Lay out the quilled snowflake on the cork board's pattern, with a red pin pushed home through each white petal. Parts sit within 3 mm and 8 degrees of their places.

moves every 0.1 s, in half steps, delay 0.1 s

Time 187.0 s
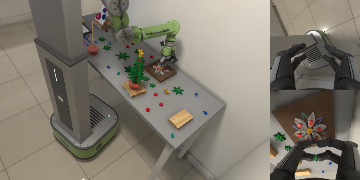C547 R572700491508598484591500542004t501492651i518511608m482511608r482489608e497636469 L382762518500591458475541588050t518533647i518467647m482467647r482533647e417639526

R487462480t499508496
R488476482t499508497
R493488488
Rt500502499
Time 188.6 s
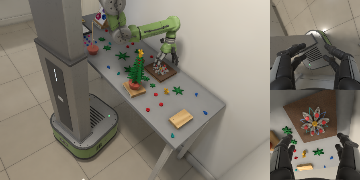C547 R570694487508598484591500542126t518427648i518571647m482572647r482428647e494636468 L382761518500591458475541588050t518533647i518467647m482467647r482533647e417639526

R500486500t500503500i500498500m500497500r500502500
R500470500t500509500i500491500m500491500r500509500
R503454501495502498500t500512500i500488500m500488500r500512500
R511444499488502495500t500510499i500489499m500489499r500511499
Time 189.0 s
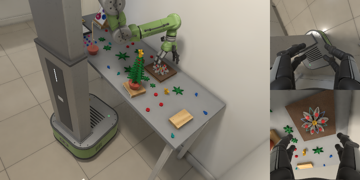C547 R570689487508598484591500542119t518433647i518567647m482567647r482433647e494636468 L382761518500591458475541588050t518533647i518467647m482467647r482533647e417639526

R534430490482504492500t500507499i500489499m500489499r500511499
R557420480480508493500t500506500i500489500m500489500r500511500
R579420465492510498500t500505500i500488500m500488500r500512500
R591426449508510502500t500506500i500487500m500487500r500513500
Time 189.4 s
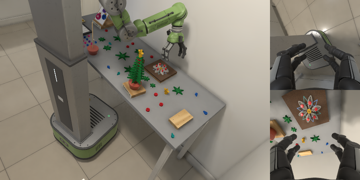C547 R579674484512595472592500538094t518443647i518553646m482553646r482447646e501633471 L382762518500591458475541588050t518533647i518467647m482467647r482533647e417639526

R593434432524506510500t500508500i500488500m500488500r500512500
R585440423533504514500t500509500i500488500m500488500r500512500
R573448418537502514500t500509500i500488500m500488500r500512500e589444462
R558456424536500512500t500509500i500488500m500488500r500512500e575438454 Le500500500
